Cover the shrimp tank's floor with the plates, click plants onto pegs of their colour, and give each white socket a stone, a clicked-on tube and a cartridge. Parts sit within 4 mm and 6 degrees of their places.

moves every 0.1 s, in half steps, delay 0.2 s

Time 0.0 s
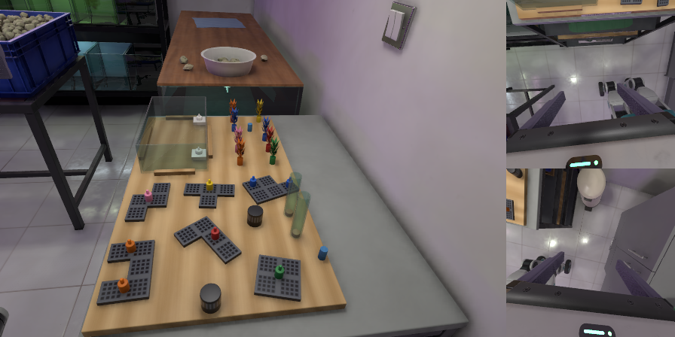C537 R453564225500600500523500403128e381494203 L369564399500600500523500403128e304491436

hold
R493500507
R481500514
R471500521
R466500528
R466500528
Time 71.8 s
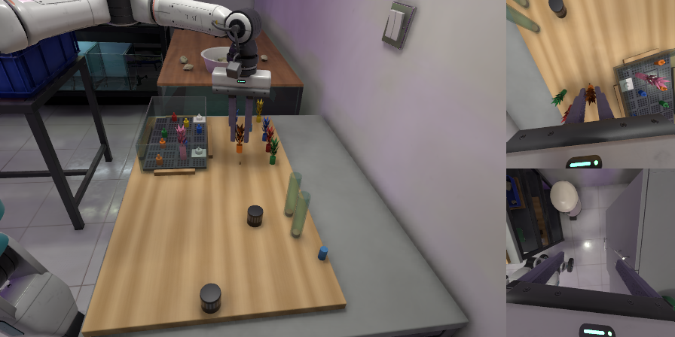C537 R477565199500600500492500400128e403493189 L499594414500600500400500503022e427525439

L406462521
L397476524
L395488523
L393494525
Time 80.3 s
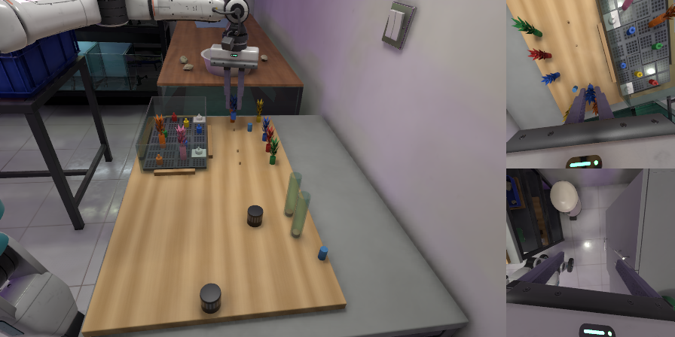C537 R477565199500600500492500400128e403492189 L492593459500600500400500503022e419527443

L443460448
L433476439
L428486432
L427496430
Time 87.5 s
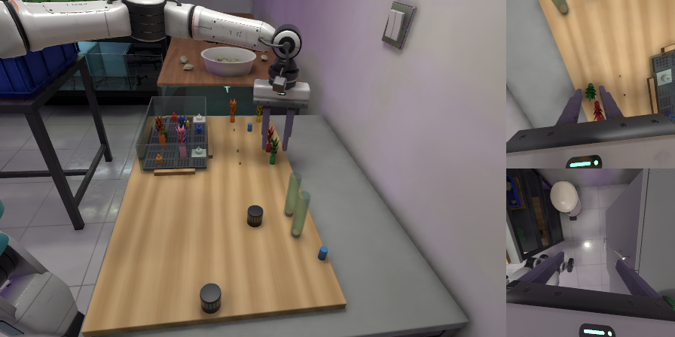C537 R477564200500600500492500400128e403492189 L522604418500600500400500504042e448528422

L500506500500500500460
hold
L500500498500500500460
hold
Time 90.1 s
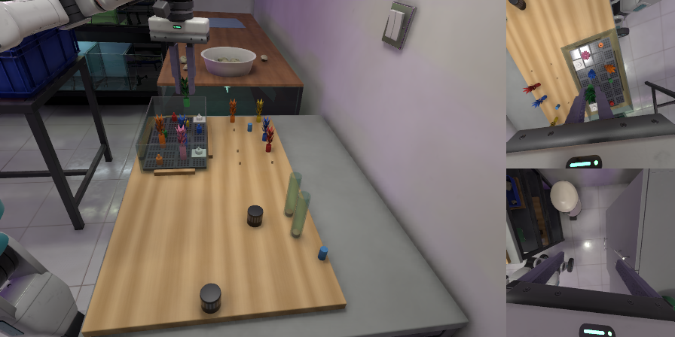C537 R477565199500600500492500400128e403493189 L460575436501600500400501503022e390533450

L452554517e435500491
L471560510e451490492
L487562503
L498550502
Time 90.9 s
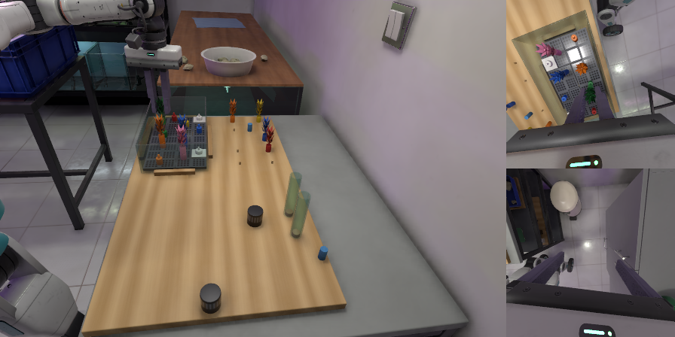C537 R477565199500600500492500400128e403492189 L443593441500600500400500504022e369536447

hold
hold
L502508500
L502516502
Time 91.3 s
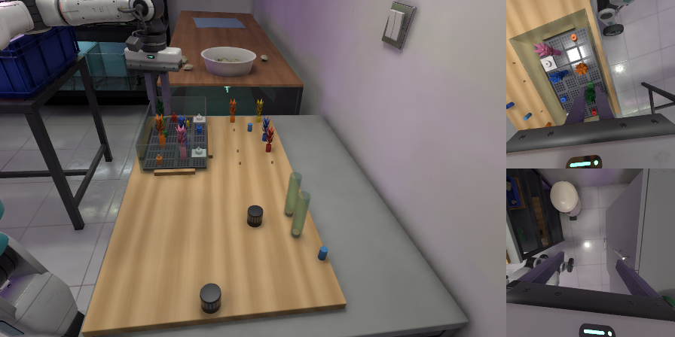C537 R477564199500600500492500400128e403492189 L443594441500600500400500504022e369536447

L500516502
L500510500
hold
hold
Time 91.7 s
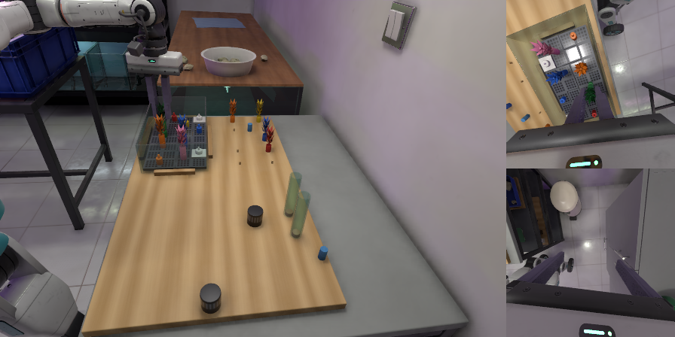C537 R477564200500600500492500400128e403492189 L443597441500600500400500503022e369536447

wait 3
L500508500
L500516500
L500520500
L500518500
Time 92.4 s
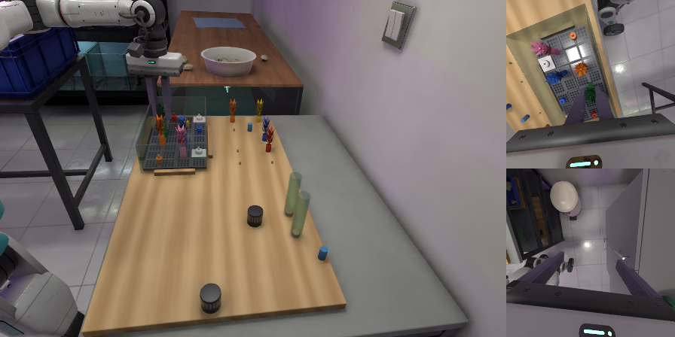C537 R477565199500600500492500400128e403492189 L443598441500600500400500504022e369536447

L500518500
hold
L500520500
hold
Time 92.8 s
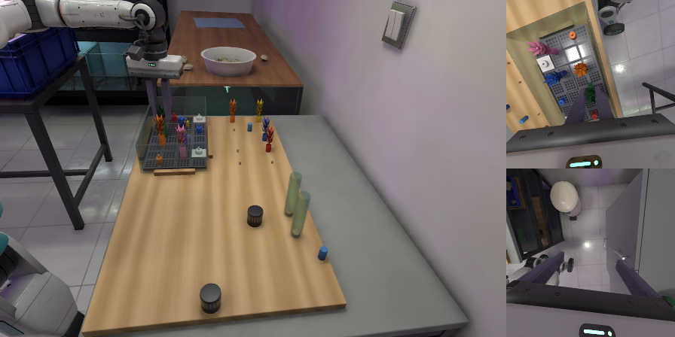C537 R477565199500600500492500400128e403492189 L443599441500600500400500503022e369535447

L500518500
L500510500
L500502500500500500511
L500500500
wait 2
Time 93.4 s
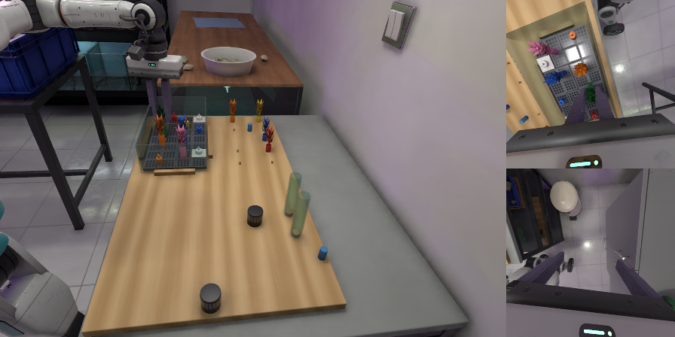C537 R477565199500600500492500400128e403493189 L443599441500600500400500503022e368535447

hold
hold
L500496500
L500476500e502506500
L500452500e504510501
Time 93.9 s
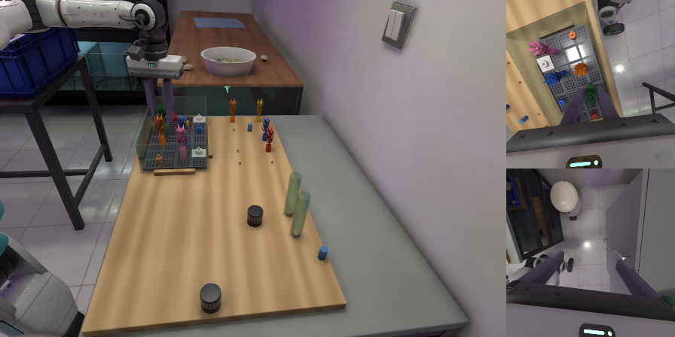C537 R477564199500600500492500400128e403492189 L443599441500600500400500503033e368535447

L502432500
L506422499500500500509
L523436497
L548458494500498502500
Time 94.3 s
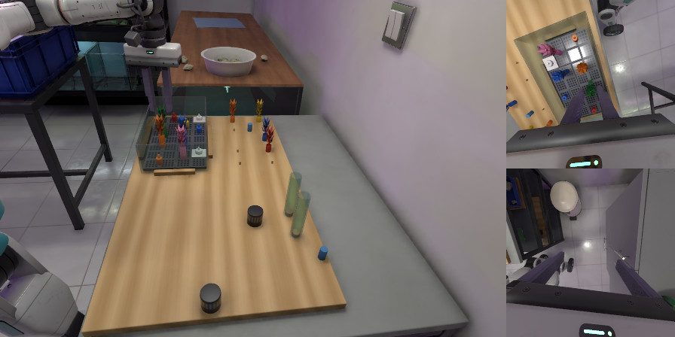C537 R477564200500600500492500400128e403492189 L443589441501600500400501503033e370536448

L575484491500496502500
L594504489500494500500
L602512488500494500500
L602512488500492500500
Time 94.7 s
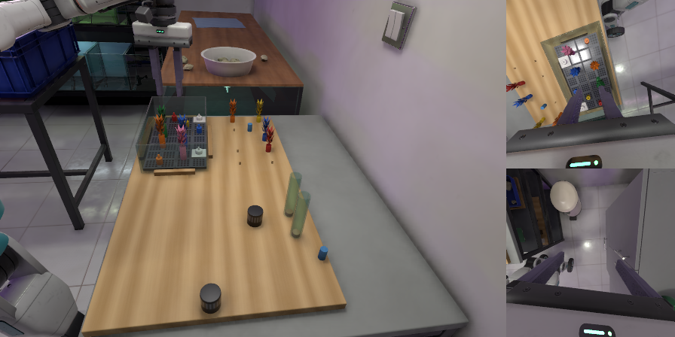C537 R477564199500600500492500400128e403492189 L453579440500600500400500502042e382533450

L603512486500492498500
L605512487500492498500
L602512488502492498500
L604510489502492498500
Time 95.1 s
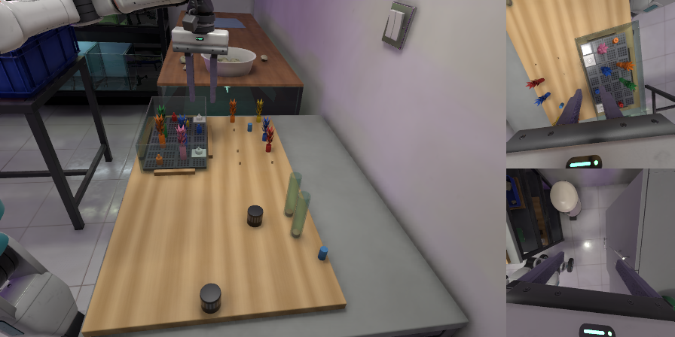C537 R477564200500600500492500400128e403492189 L476581438499600499400499496042e403529448

L604510489500492498500e591486455
L602512488501494496500
L594510491503494496500
L583514493
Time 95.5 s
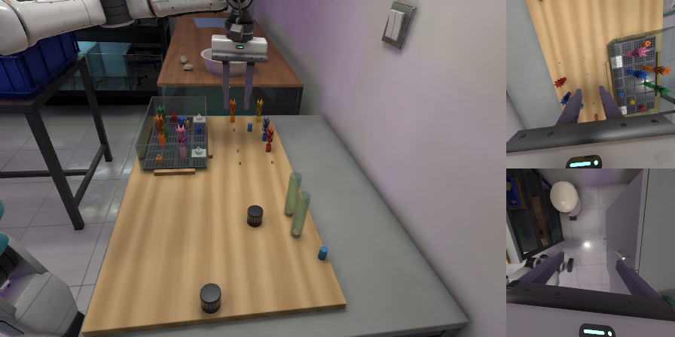C537 R477565199500600500492500400128e403493189 L499584435499600499400498490042e425527440

L566524495500496498500
L550534496
L529534500
L510526502
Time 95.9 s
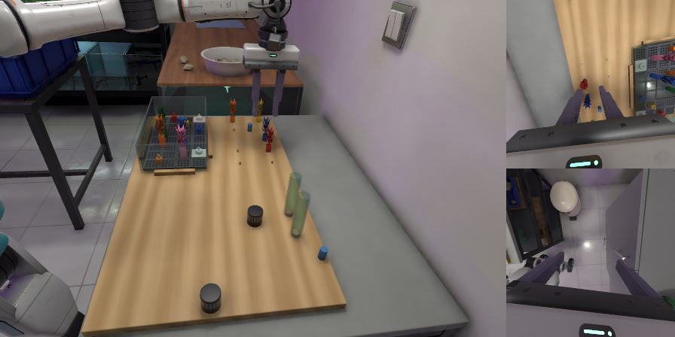C537 R477565199500600500492500400128e403493189 L516587433499600499401499487042e442527427

L502514502
hold
hold
hold
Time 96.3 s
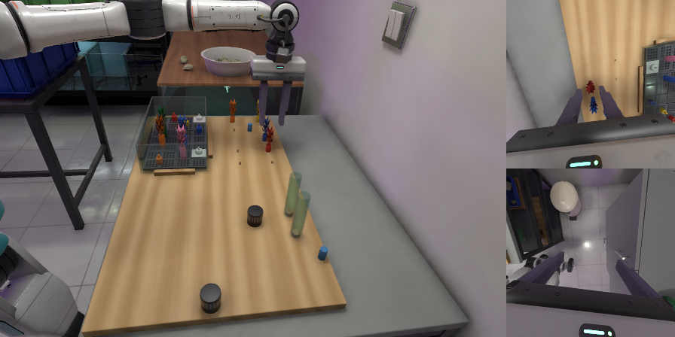C537 R477564200500600500492500400128e403493189 L520593433500600500401500486042e446529424

hold
L500522500
L500542500
L500552500
L500548500
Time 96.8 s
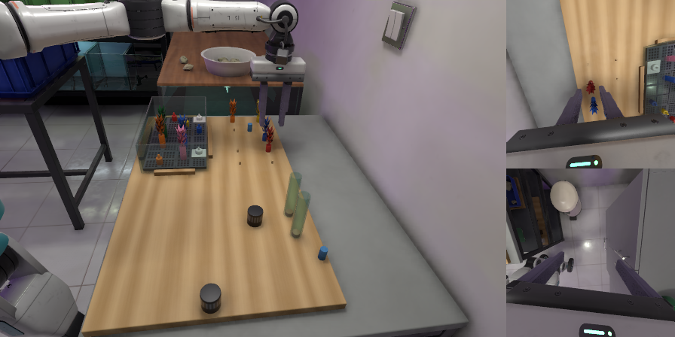C537 R477564199500600500492500400128e403493189 L520595433500600500401500486042e446530424

L500534500
L500520500500500500460
L500510500500500500460
L500506500500500500460
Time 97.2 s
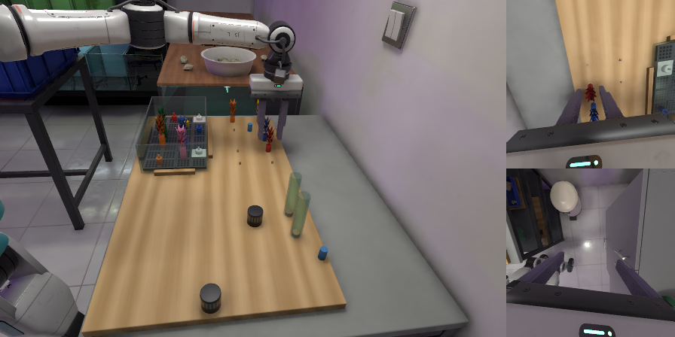C537 R477565200500600500492500400128e403493189 L520605433500600500401500486042e446534424

hold
L500500500500500500468
hold
hold
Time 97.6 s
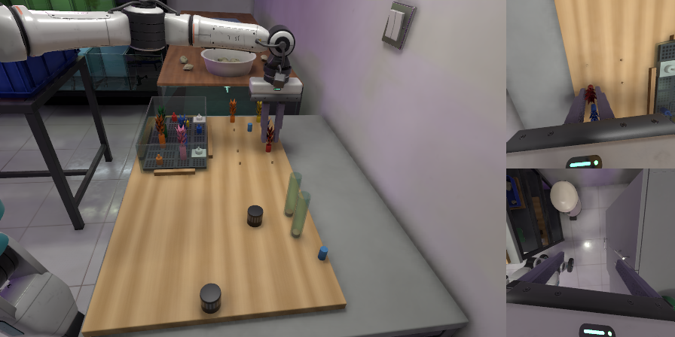C537 R477565199500600500492500400128e403493189 L520606433500600500401500486023e446534424

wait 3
L500480500
L500460500
L493440503
L482428509
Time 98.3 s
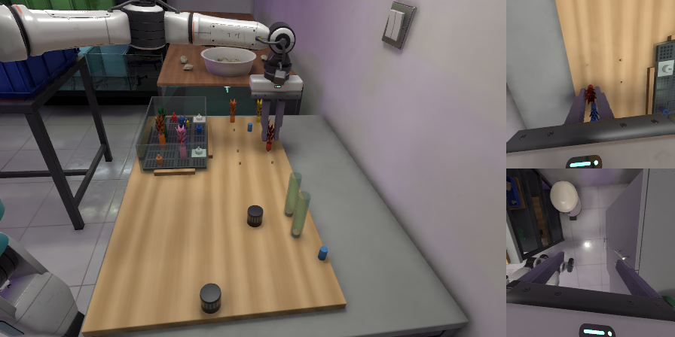C537 R477565200500600500492500400128e403493189 L520603433500600500401500486023e446534424

L462430517
L444440525
L423454535
L410468543
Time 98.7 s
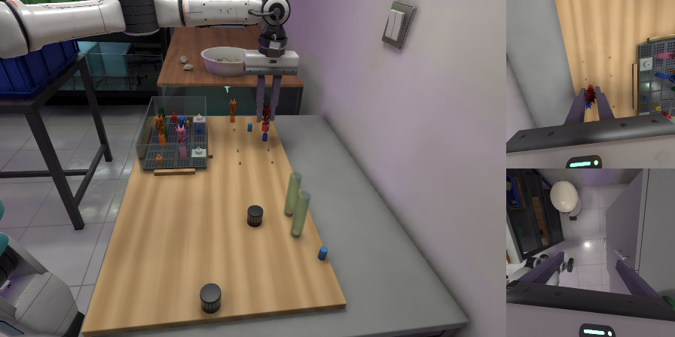C537 R477565199500600500492500400128e403493189 L514589435500600500401500486023e441528429

L401482545
L399490545
L401492545
L401494547
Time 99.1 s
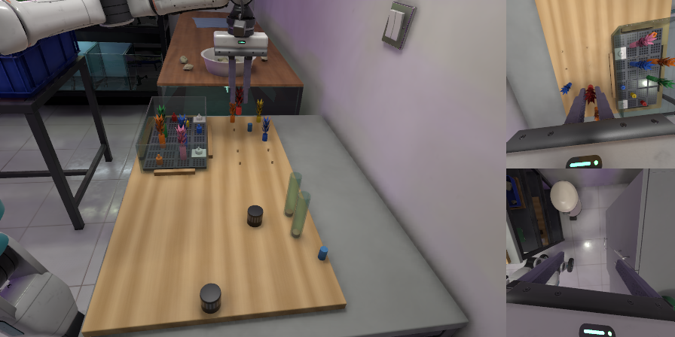C537 R477565200500600500492500400128e403493189 L494582445501600500401501486023e422527442

L401494547
L401494547
L401494545
L401496545e414514503
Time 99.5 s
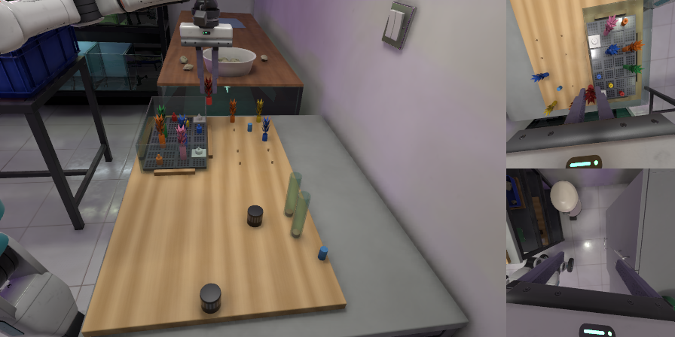C537 R477565200500600500492500400128e403493189 L472581455501600500401501486023e401530449

L410510543e419518498
L421524537e428516493
L444542525e444512493
L466556516e462506494
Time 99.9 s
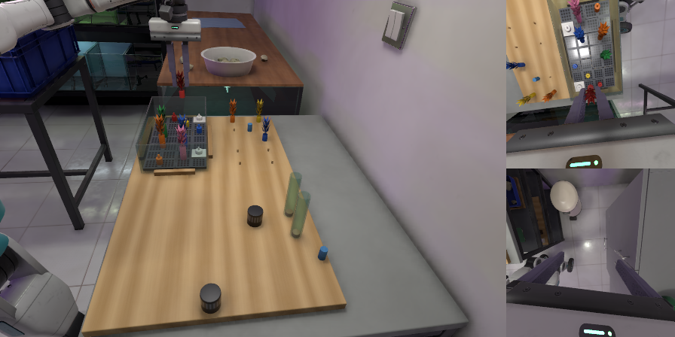C537 R477565199500600500492500400128e403493189 L451582464500600500401500486023e382533450

L486552507e480506496
L496536501
L500518500
L500508502
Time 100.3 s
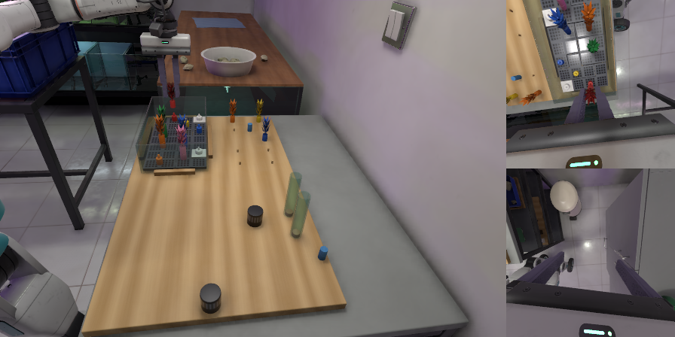C537 R477564199500600500492500400128e403493189 L445592467500600500401500486023e373535448

hold
hold
hold
L502508500
L502516500
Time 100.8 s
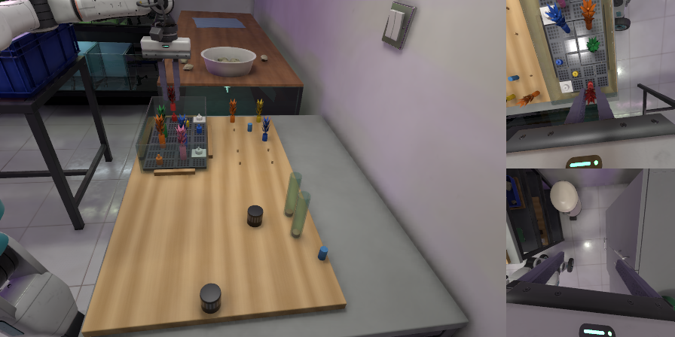C537 R477565199500600500492500400128e403492189 L445594467500600500401500486023e373535448

L500516500
L500510500
L500506500
L500502500
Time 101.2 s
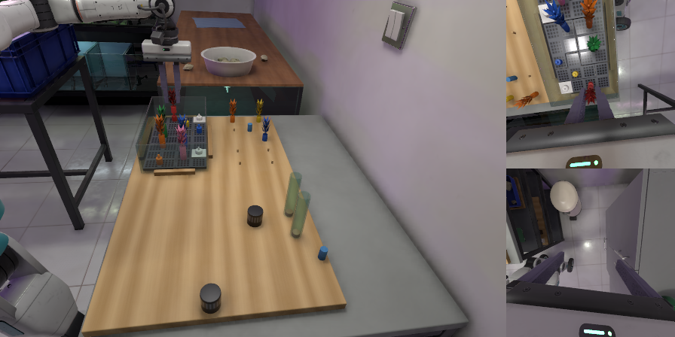C537 R477565200500600500492500400128e403492189 L445596467500600500401500486023e373535448

hold
hold
hold
L500508500
L500516500
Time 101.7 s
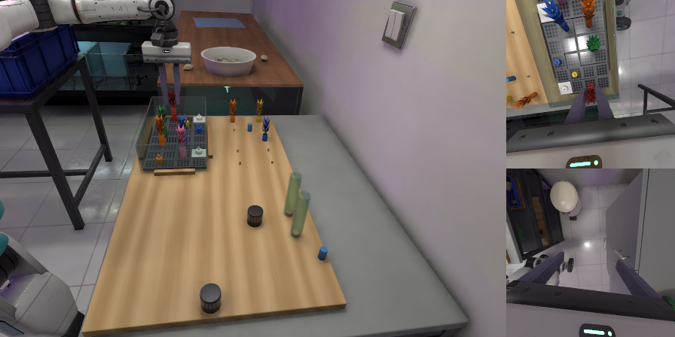C537 R477565199500600500492500400128e403492189 L445597467500600500401500486023e372535448

L500518500
L500518500
L500518502
L500518502500500500500
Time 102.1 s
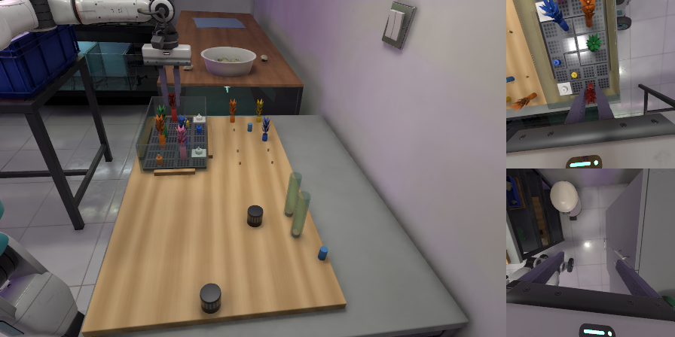C537 R477565199500600500492500400128e403492189 L445599467500600500401500486023e372534448

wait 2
L500510502
L500502500500500500510
L500500500
hold
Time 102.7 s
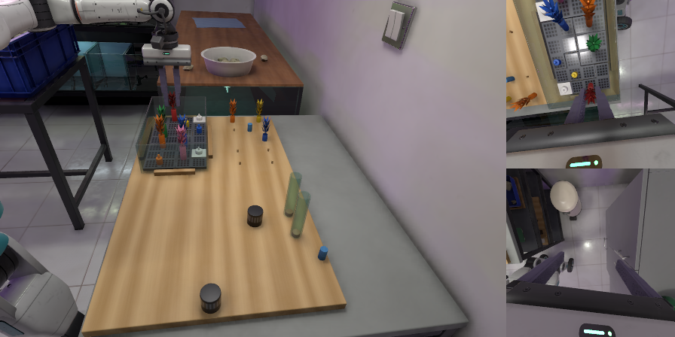C537 R477565199500600500492500400128e403493189 L445599467500600500401500486023e372534448

hold
hold
hold
L500494500
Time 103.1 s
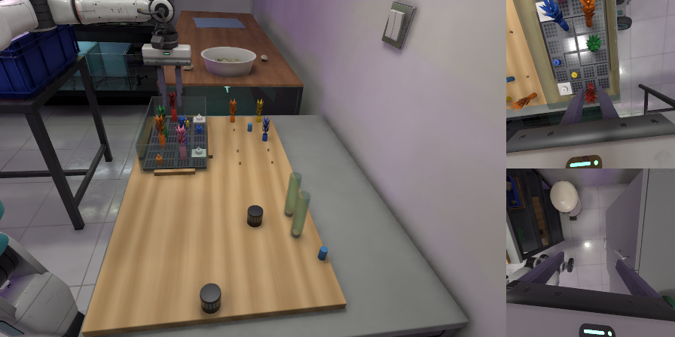C537 R477565199500600500492500400128e403493189 L445599467500600500401500486033e372534448

L500476500
L500454500500500500509
L502434498e512500502
L509428498500502500500e524500505
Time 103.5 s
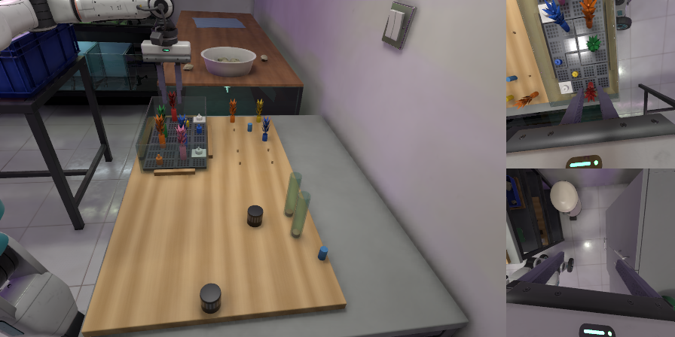C537 R477564200500600500492500400128e403492189 L445595467500600500401500486033e372534448

L534444493502510500500e542494506
L562468484504520501500e564490507
L589490475504532501500
L606504471506542501500
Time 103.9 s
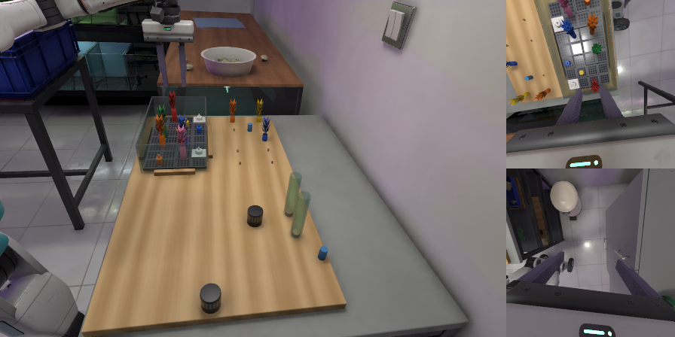C537 R477564199500600500492500400128e403493189 L450582466501600501400501492042e377534449

L614510470506550499500
L616510471507554497500
L614510470507556495500
L616508471507556495500
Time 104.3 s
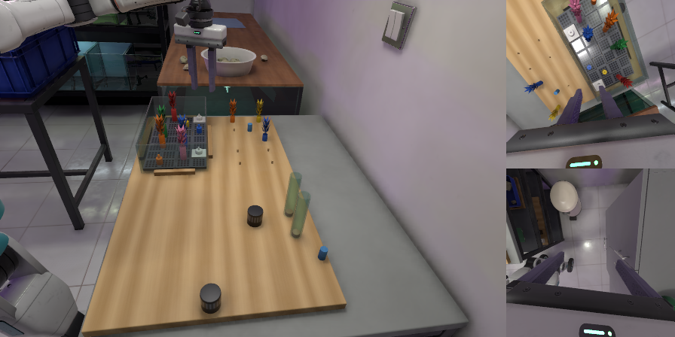C537 R477565199500600500492500400128e403492189 L473582460501600504403500525042e397530449

L616508471507554495500
L614508470507550493500
L601508474506540493500e574492460
L584510478503532495500e565490460
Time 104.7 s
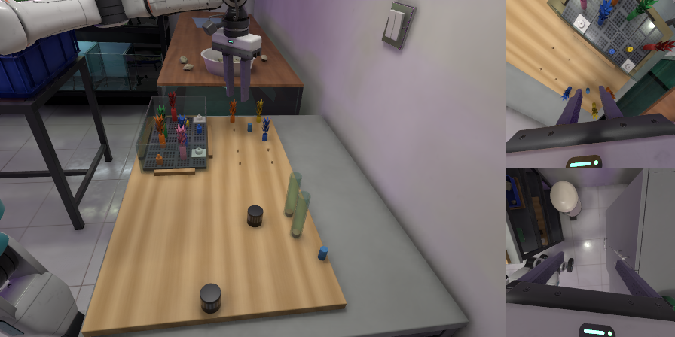C537 R477565199500600500492500400128e403492189 L499584453505600508422499562042e418528444

L566520485503522495500
L549530488503514496500
L528532493500508498500
L511526498
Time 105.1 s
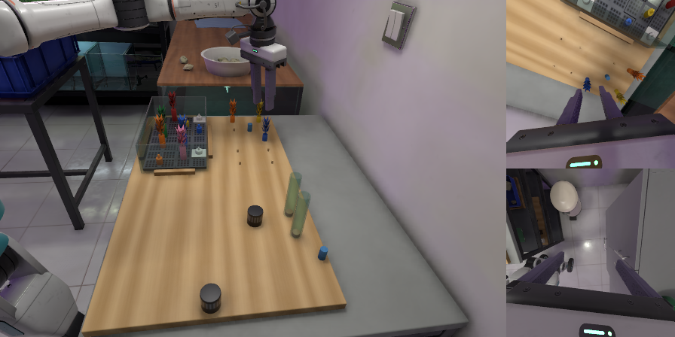C537 R477565199500600500492500400128e403493189 L516588449510599509437500577042e434527435

L502516502
hold
hold
hold
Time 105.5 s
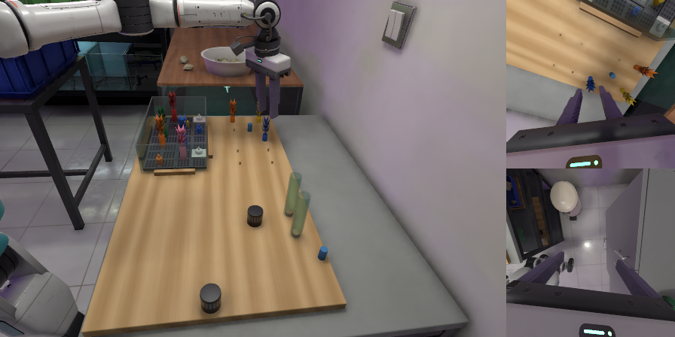C537 R477564200500600500492500400128e403493189 L518593448511599508439500579042e437529433

hold
L498520500
L498542500
L498552502
L500548502
L500534500
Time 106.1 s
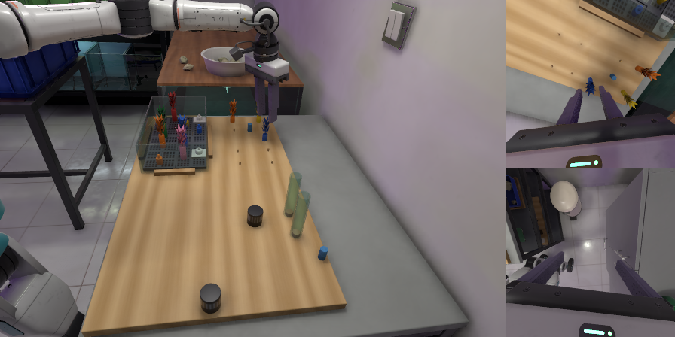C537 R477565199500600500492500400128e403493189 L518597448511599508439500579042e436531433

L500520498500500500460
L500510498500500500460
L500506500500500500460
hold
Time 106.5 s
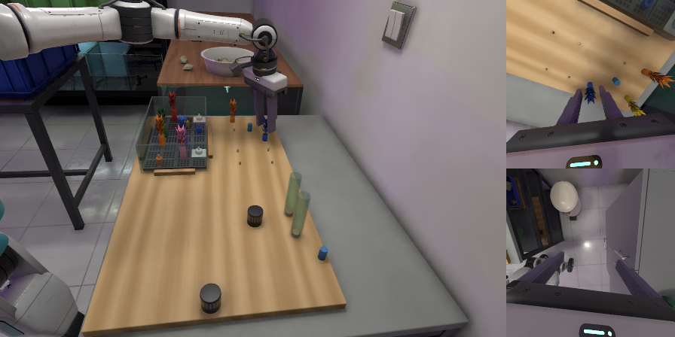C537 R477565199500600500492500400128e403493189 L518605448511599508439500579042e436534433

L500500500500500500477
hold
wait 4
L500482500
L498464500
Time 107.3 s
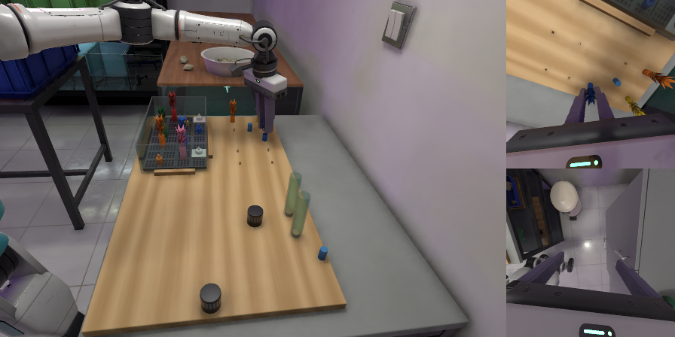C537 R477565199500600500492500400128e403493189 L518606448511599508438500579023e436534433

L487446502500502500500
L471436502500506500500
L444440503500514500500
L420450502500522500500
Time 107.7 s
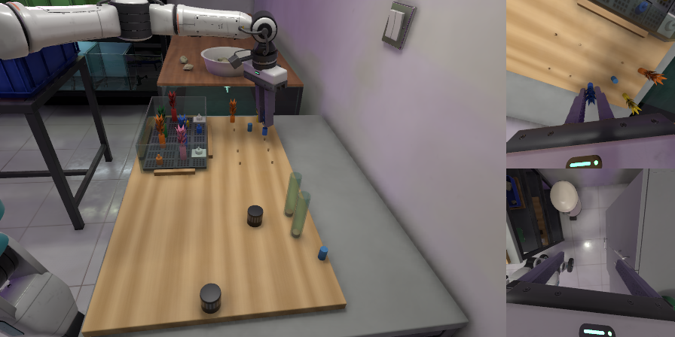C537 R477565199500600500492500400128e403493189 L517599448511599508439500579023e435531434

L405462503500528502500
L401470504500532502500
L400474502498534502500
L400476502497536504500
